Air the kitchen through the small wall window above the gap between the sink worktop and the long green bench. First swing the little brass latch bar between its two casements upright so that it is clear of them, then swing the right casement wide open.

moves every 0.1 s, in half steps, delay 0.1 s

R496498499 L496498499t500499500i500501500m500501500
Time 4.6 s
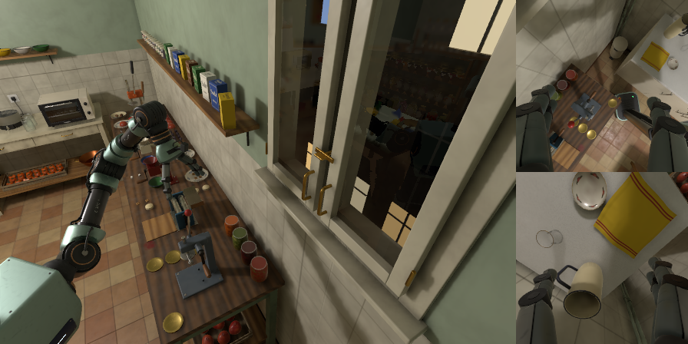C536 R464736226500600500530500595126t500425646i512574647m488574647e392705249 L437635429533592476453494412126t500575645i512426647m488426647e362636457

L505496491490498499500t500491500i500509500m500509500
L521494478474494495500t500488500i500512500m500512500
L542488465455490495500t500489500i500511500m500511500
L560482455438486496500t500491500i500511500m500511500
L568478452431484497500t500493500i500511500m500511500
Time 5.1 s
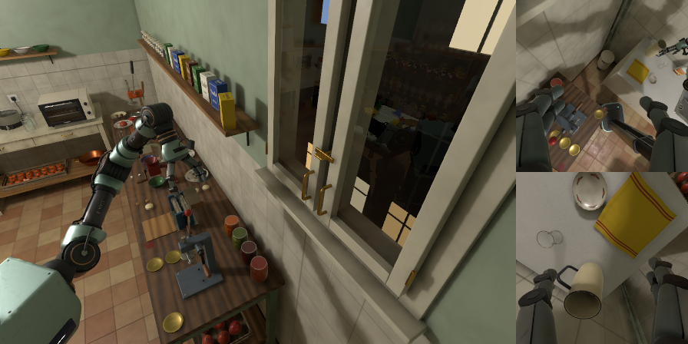C536 R464736226500600500530500595126t500425646i512574647m488574647e392705249 L444633423536582456457473414108t500563646i512438647m488438647e366639458

L571472449428484500500t500494500i500511500m500511500
L567468451428486506500t500494500i500511500m500511500
L566464452427488507500t500494500i500511500m500511500
L566460455428490509500t500493500i500511500m500511500
L568460458428492511500t500492500i500512500m500512500
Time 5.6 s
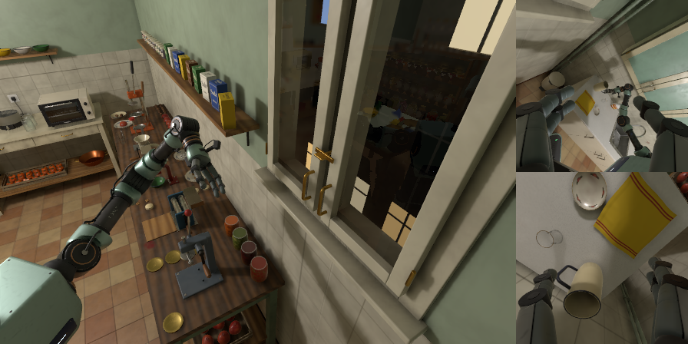C536 R464736226500600500530500595126t500425646i512574647m488574647e392705249 L464624409542540418470421446082t500554646i512454647m488454647e381654460

L567460462427494513500t500491500i500512500m500512500e559564485
L566460466427496513500t500491500i500512500m500512500
L566460469428496514500t500491500i500512500m500512500
L565462473428498517500t500491500i500511500m500511500
L560464475427500518500t500489500i500506500m500506500
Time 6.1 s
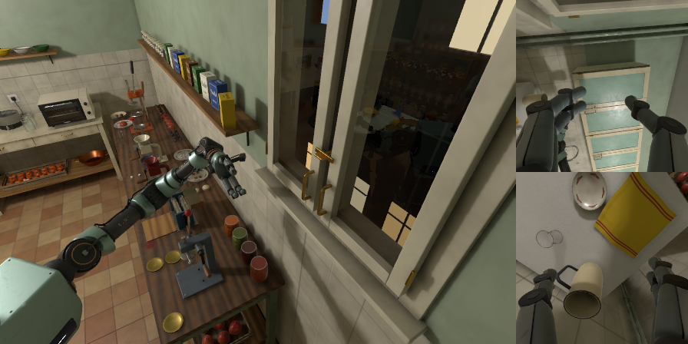C536 R464736226500600500530500595126t500425646i512574647m488574647e392705249 L484612400544486411486401508053t500541646i512471647m488471647e396670455

L556464476430502518500t500488500i500504500m500504500
L553466479428502520500t500487500
L549468483430504518500t500496499i500505499m500505499
L546472486428504520500t500490496i500509497m500509497
L542474488430504518500t500498500i500500499m500500499
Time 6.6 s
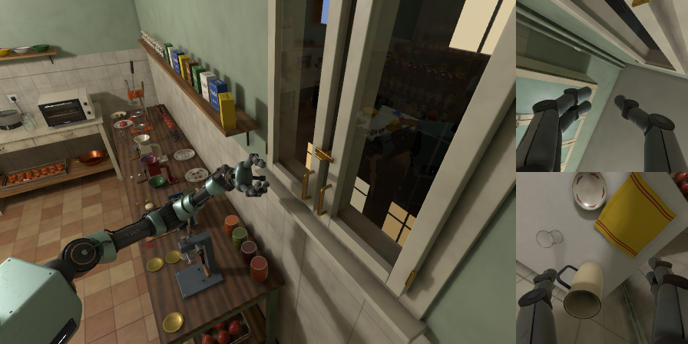C536 R464736226500600500530500595126t500425646i512574647m488574647e392705249 L500603395548442434505427568032t500527646i512478647m488478647e410687443

L538476492428506517500i500497501m500497501
L532476495427508518500
L528478497430508518500
L524480501430508518500i500499500m500499500
L520484502430508518500
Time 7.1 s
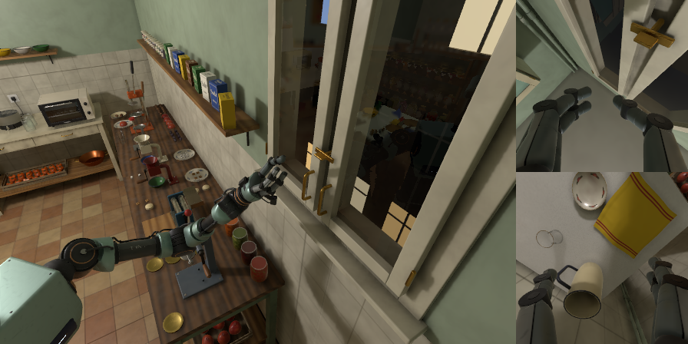C536 R464736226500600500530500595126t500425646i512574647m488574647e392705249 L511596395558422478520488597030t500525646i512477647m488477647e422699423

L517486502430510518500
L514490503428510520500
L513492501430510521500
L508496500430510521500
L507498498428512523500
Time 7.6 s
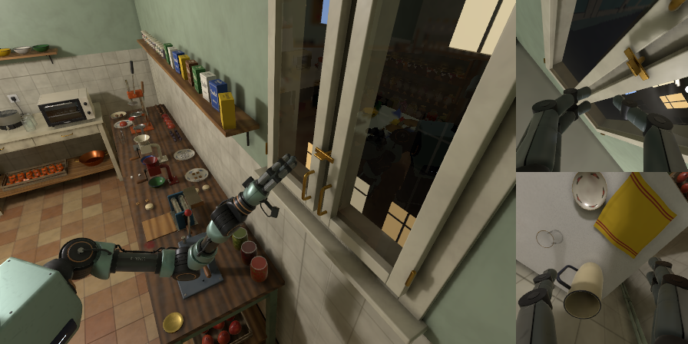C536 R464736226500600500530500595126t500425646i512574647m488574647e392705249 L517594397573435521525554580031t500525646i512477647m488477647e432700400

L506498497431512523500
L504500496433510524500
L500500494430508527500
R497498500 L497498494431508528500
L493498496443504525500
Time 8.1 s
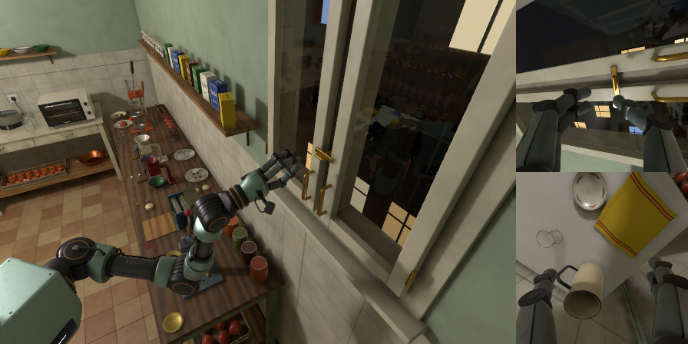C536 R464736226500600500530500595126t500425646i512574647m488574647e392705249 L519596396587476543512595527031t500525646i512477647m488477647e438685380

L492498500457502519500
L493498502473500513500
hold
L497500503499500501500
hold
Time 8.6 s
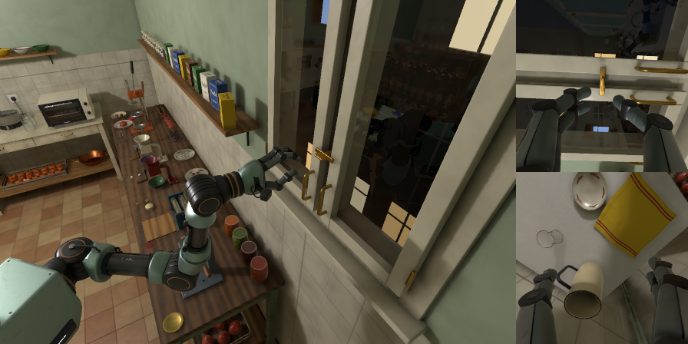C536 R464736226500600500530500595126t500425646i512574647m488574647e392705249 L518596396589500545500600500031t500525646i512477647m488477647e440671375

hold
hold
L494496500
L493494502
L493494502
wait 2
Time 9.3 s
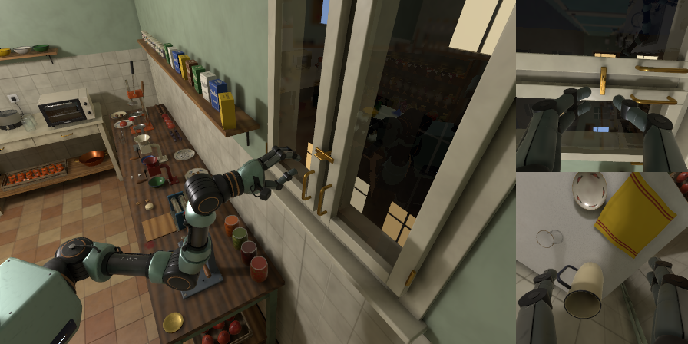C536 R464736226500600500530500595126t500425646i512574647m488574647e392705249 L518596396589500545500600500031t500525646i512477647m488477647e440671375

L517500511t500496500i500503500m500503500
L540502522500498500500t500494500i500505500m500505500
L553502531t500494500
L557502533t500494500i500505500m500505500
L550500529t500494500i500505500m500505500
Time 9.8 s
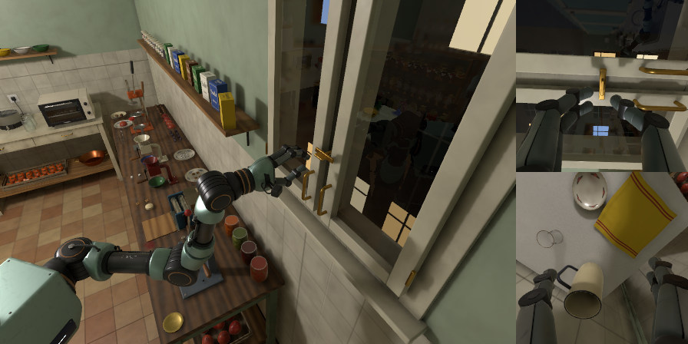C536 R464736226500600500530500595126t500425646i512574647m488574647e392705249 L526597400589500546499600500022t500520646i512480647m488480647e440668378

L536500520t500494500i500505500m500505500
L520498511t500494500i500505500m500505500
L510498507t500494500i500505500m500505500
Lt500494500i500505500m500505500
Lt500494500i500505500m500505500
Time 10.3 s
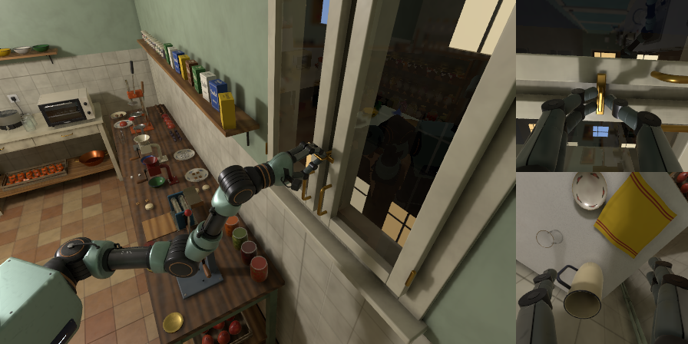C536 R464736226500600500530500595126t500425646i512574647m488574647e392705249 L536597405589500546499600500007t500511646i512487647m488487647e440663381

Lt500499500i500501500m500503500
L497496500503500500500t500490495i500507497m500507497
L497496500519500510500t500481489i500514493m500514493
L497498500539500520500t500474484i500519490m500519490
L496498499564500534500i500519490
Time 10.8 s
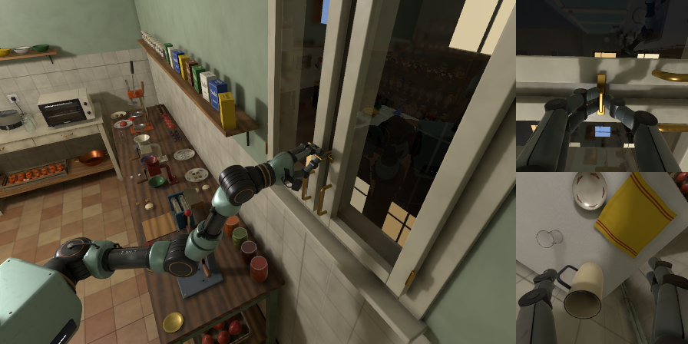C536 R464736226500600500530500595126t500425646i512574647m488574647e392705249 L536597405589500546497600506001t500508646i512489647m488490646e440663381

L496496499583500544500i500520490
L494496497592500549500i500520491
L494498497596500550500
L494498497596500550500
L494498497593500550500
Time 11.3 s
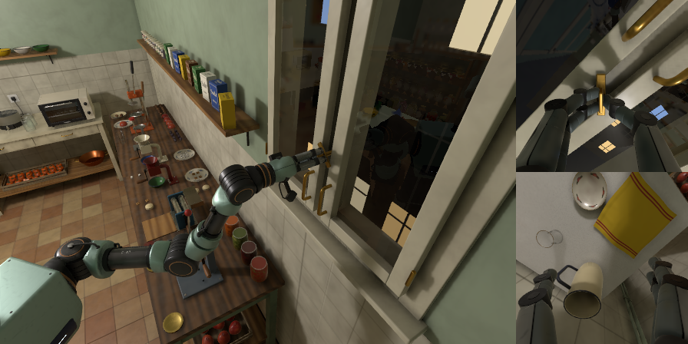C536 R464736226500600500530500595126t500425646i512574647m488574647e392705249 L536597406589500546464561570000t500507645i512490646m488491646e440663381

L496498496582500545500
L496498496569500535500
L496500496539500520500
L496500496513500507500
hold
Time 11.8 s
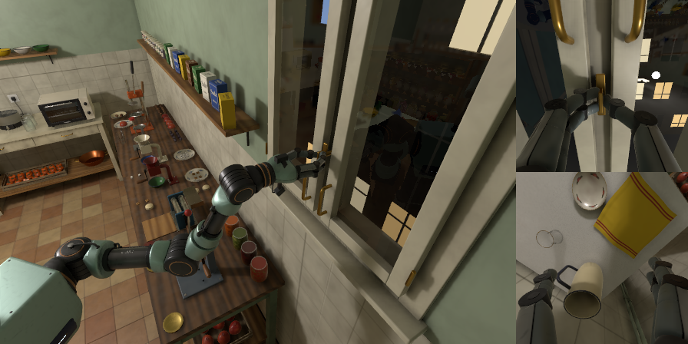C536 R464736226500600500530500595126t500425646i512574647m488574647e392705249 L536597406589500546455491589000t500507645i512489647m488491646e440663381

hold
L493500496t500487494i500511496m500509497
L487500493t500501500i500501500m500501500
L471502484t500502500i500499500m500499500
L456508474t500502499i500497499m500497499
L454526470494500497500t500502499i500496499m500496499
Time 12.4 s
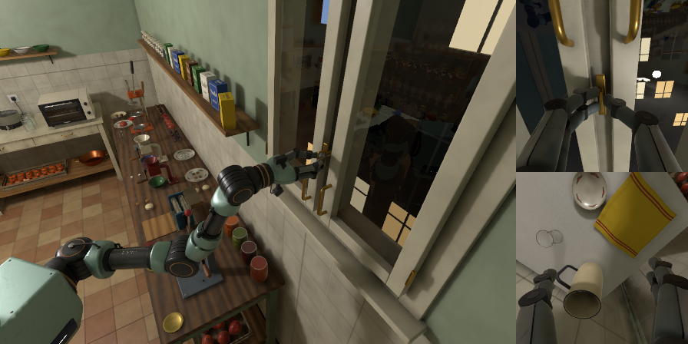C536 R464736226500600500530500595126t500425646i512574647m488574647e392705249 L535597405589500546455489589004t500510646i512488647m488491646e440665380

L465550467490500493500t500509500i500492500m500491500
L485574469487500493500t500513500i500491500m500489501
L502592472489498495500
L512594476493498496500
L518586478
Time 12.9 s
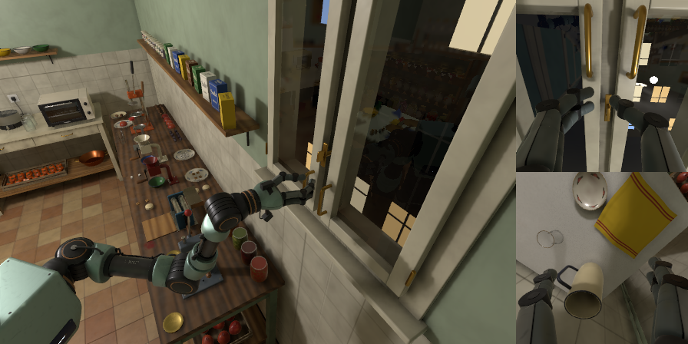C536 R464736226500600500530500595126t500425646i512574647m488574647e392705249 L528613396589500546454498589024t500521645i512480646m488480646e439683377

L518566487
L517542497
L510520501
hold
hold
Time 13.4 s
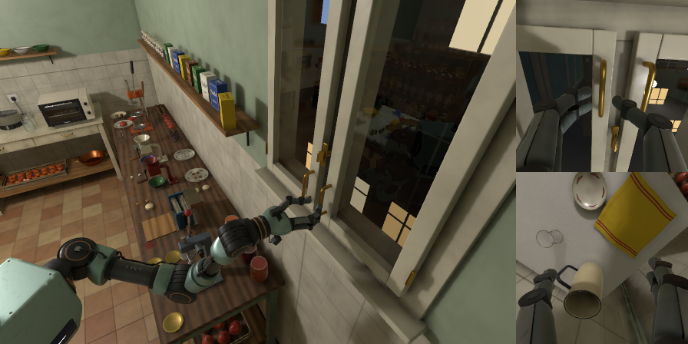C536 R464736226500600500530500595126t500425646i512574647m488574647e392705249 L533629393589500546454500589028t500523645i512478646m488478647e436694377

hold
L514498511t500496500i500505500m500505500
L532498522
L530498521t500496500m500505500
L519496512t500496500i500505500m500505500
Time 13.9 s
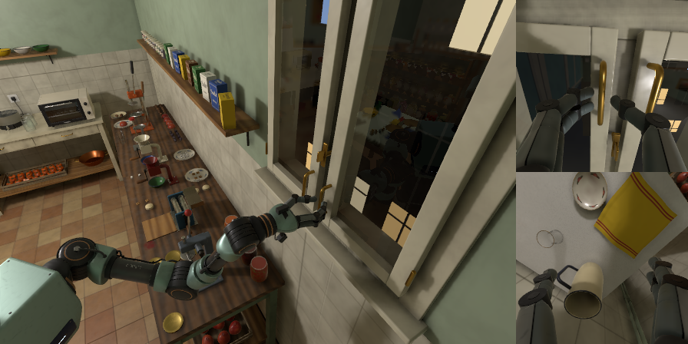C536 R464736226500600500530500595126t500425646i512574647m488574647e392705249 L538629396589500546454500589021t500520645i512482646m488482647e437692379

L506496506t500496500i500505500m500505500
Lt500496500m500505500
Lt500496500i500505500m500505500
Lt500496500i500505500m500504500
Lt500496500
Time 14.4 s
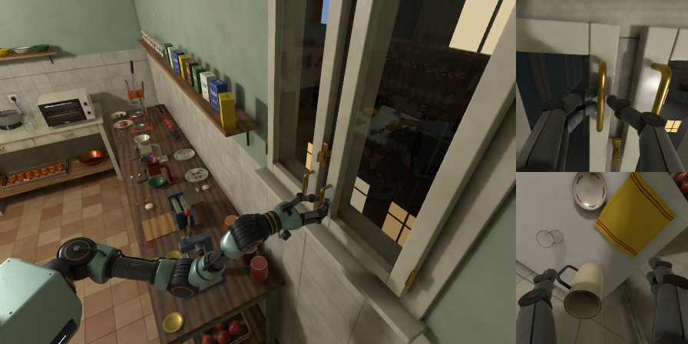C536 R464736226500600500530500595126t500425646i512574647m488574647e392705249 L540629397589500546454500589009t500514645i512488647m488488647e437690380

Lt500498499i500502499m500503499
L489498495t500493498i500505498m500507498
L479498488t500499500i500501500m500502500
L466496478t500495498i500505498m500504498
L454496467500498500500t500494498i500506498m500506498
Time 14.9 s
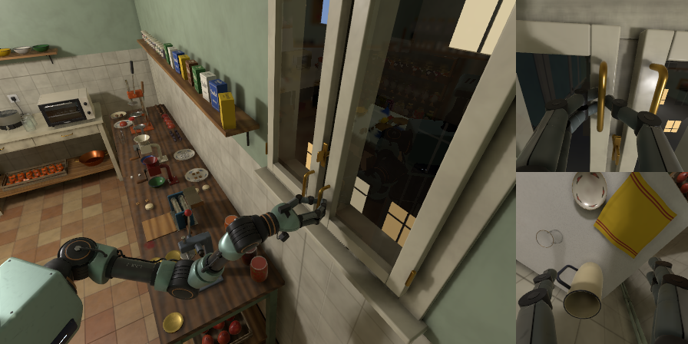C536 R464736226500600500530500595126t500425646i512574647m488574647e392705249 L538630396589500546454500589003t500510645i512490646m488491647e437691379

L444496454t500495498i500505498m500505498
L438496443500496500500
L438496435t500498499
L441496429500496500500t500499500i500502500m500502499
L446496426
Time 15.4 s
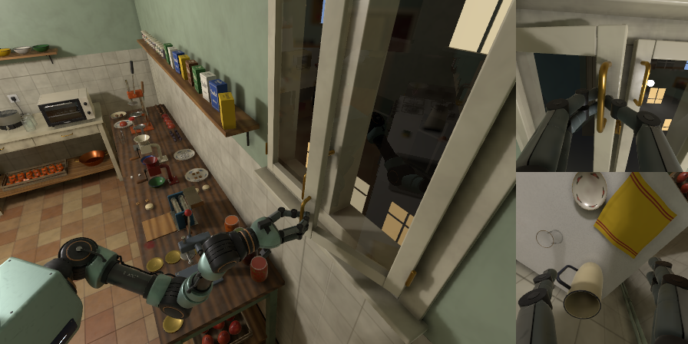C536 R464736226500600500530500595126t500425646i512574647m488574647e392705249 L524629382588500548452500588000t500509644i512492646m488492646e433697367

L450496425500496500500t500499500i500501500m500501499
L457496426t500500499
L465496433t500501500i500500499m500500499
L472498445501498499500m500499500
L481498462m500501500
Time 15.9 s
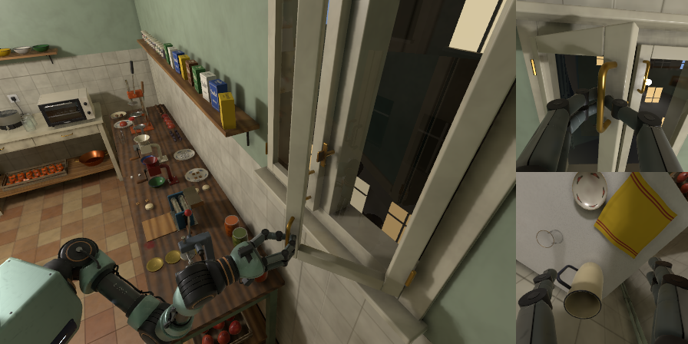C536 R464736226500600500530500595126t500425646i512574647m488574647e392705249 L513629363587500550450500587002t500510644i512492646m488492646e425698347

L490496482t500500501i500499500m500499500
hold
Lm500499500
hold
hold
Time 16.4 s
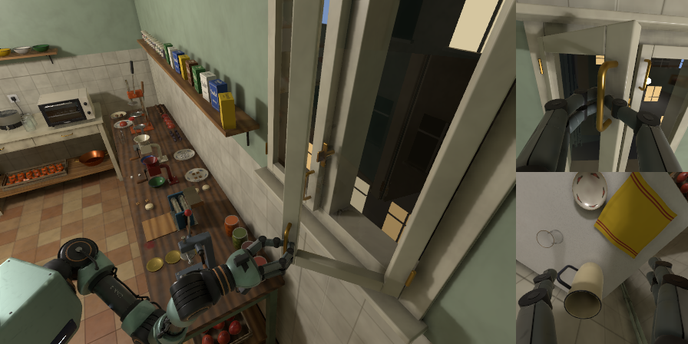C536 R464736226500600500530500595126t500425646i512574647m488574647e392705249 L512629359586500550450500586003t500510645i512490646m488490647e422697343

Lm500501500
L497500503i500501501
hold
Li500501500
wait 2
L494498500t500508500i500492500m500493500
L489498497t500513500i500487500m500488500
L470498485
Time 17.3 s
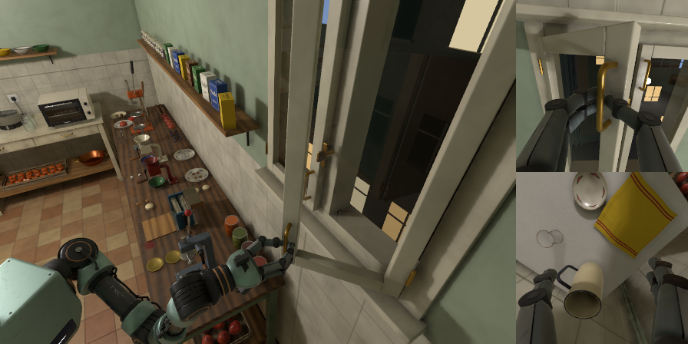C536 R464736226500600500530500595126t500425646i512574647m488574647e392705249 L512629359586500550450500586009t500514646i512488647m488488647e422698343

L452498481499502501500
L441498510499512501500
L443498548499524499500
L463500579499530499500
L489500589500528500500
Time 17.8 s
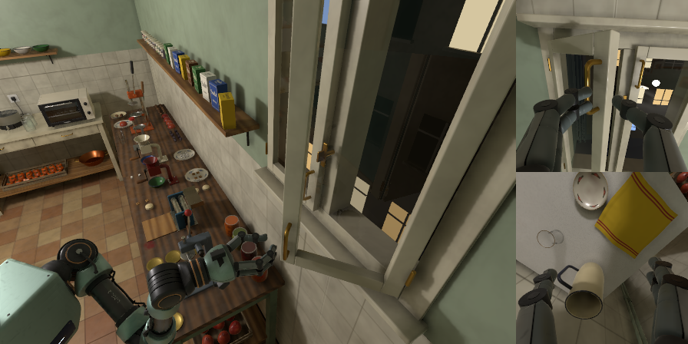C536 R464736225500600500530500595126t500425646i512574647m488574647e392705249 L499630362592500539461500592028t500523645i512478647m488478647e418703341

L509498586500526500500
L520498575500526500500
L524498567500526500500
L534496560500526500500
L545496557500528500500
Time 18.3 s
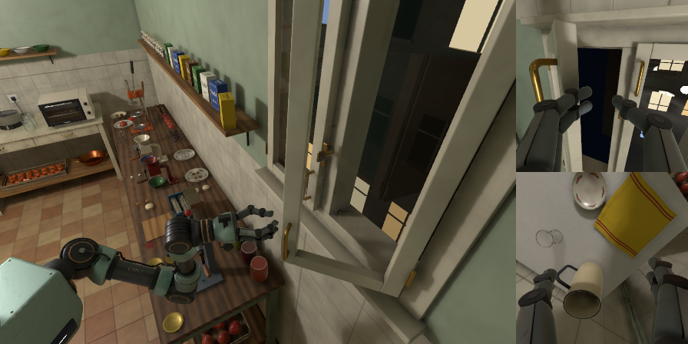C536 R464736226500600500530500595126t500425646i512574647m488574647e392705249 L505630383599500516484500599028t500523645i512478647m488478647e431706383

L553498540500532500500
L560498516500534500500
L552498492500534500500
L538498475500534500500
L509496462499524499500
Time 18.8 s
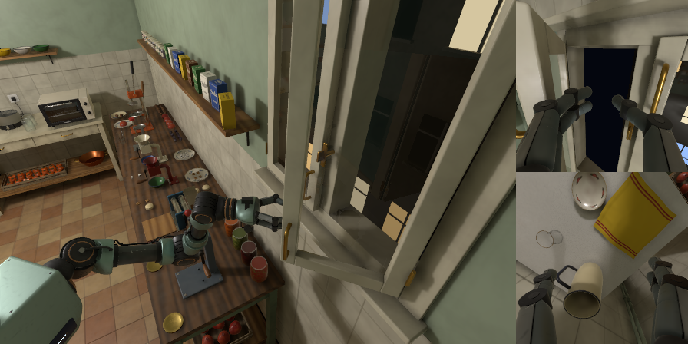C536 R464736226500600500530500595126t500425646i512574647m488574647e392705249 L519630388599501487513499599028t500523645i512478647m488478647e428699414

L482496452
L463496434
L454496415
L454496401
L461496396m500498500
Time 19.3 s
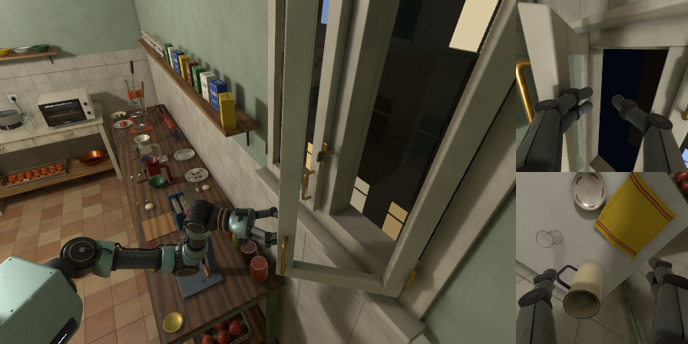C536 R464736227500600500530500595126t500425646i512574647m488574647e392705249 L513630372598500480520500598027t500523645i512479647m488479647e430702404

L470496399
R497498500 L475496401i500498500
L481496401
L487498401
L493498421i500498500m500497500
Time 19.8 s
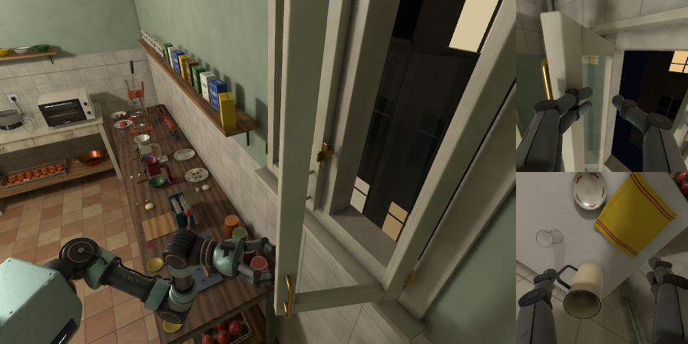C536 R464736226500600500530500595126t500425646i512574647m488574647e392705249 L507630345598500480520500598027t500523645i512479646m488479646e429706368

L496498449i500498500
R497498500 L498498479m500498500
L498498496m500499501
hold
hold
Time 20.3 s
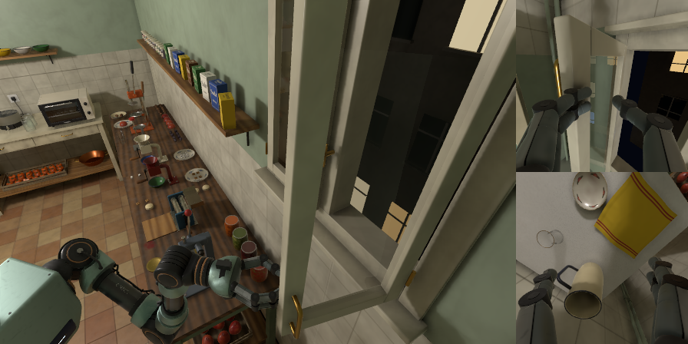C536 R464736226500600500530500595126t500425646i512574647m488574647e392705249 L506629336598500480520500598029t500523645i512477646m488477647e424705353

L489498523t500502500i500498500m500498500
L474498544t500511500i500490500m500490500
L452498562t500519500i500482500m500482499
L429498568t500525500i500476500m500476500
L412498560t500527500i500473500m500473500
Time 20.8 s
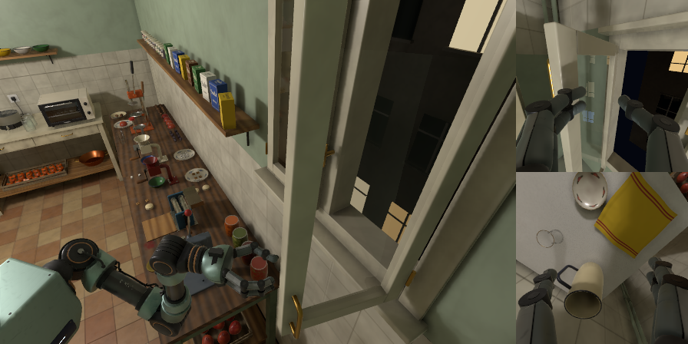C536 R464736226500600500530500595126t500425646i512574647m488574647e392705249 L499630345598500480520500598053t500536646i512466647m488466647e427707361

L405498547t500527500i500472500m500472500
L420498529t500528499i500476500m500476500
L438498515t500519499
L468498505t500509499i500489499m500489499
L490498502t500503500
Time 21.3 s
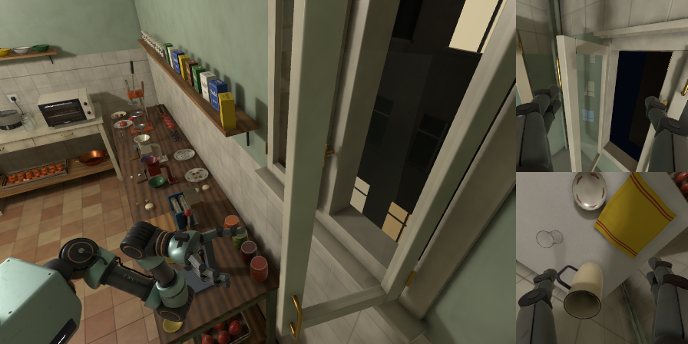C536 R464736226500600500530500595126t500425646i512574647m488574647e392705249 L479630355598499480520500598126t500574645i512431647m488430647e428708371

hold
Lt500501500
hold
hold
hold
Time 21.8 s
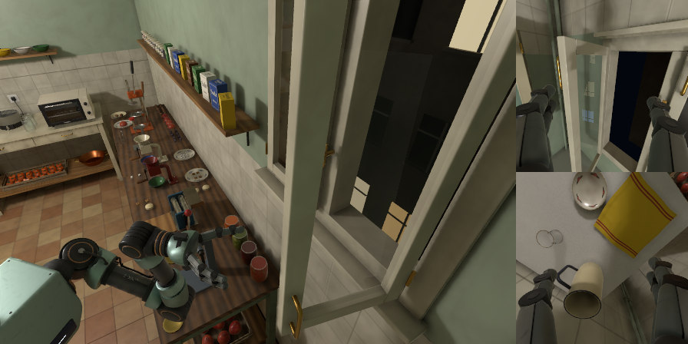C536 R464736226500600500530500595126t500425646i512574647m488574647e392705249 L479630355598500480520500598126t500575646i512426646m488426646e428708371

hold
hold
hold
hold
hold
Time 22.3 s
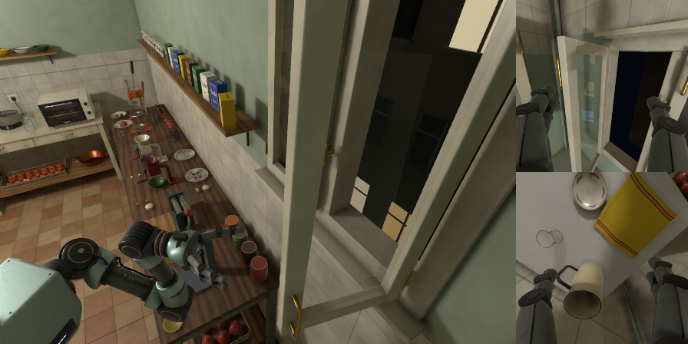C536 R464736226500600500530500595126t500425646i512574647m488574647e392705249 L479630355598500480520500598126t500575646i512426646m488426646e428708371

done
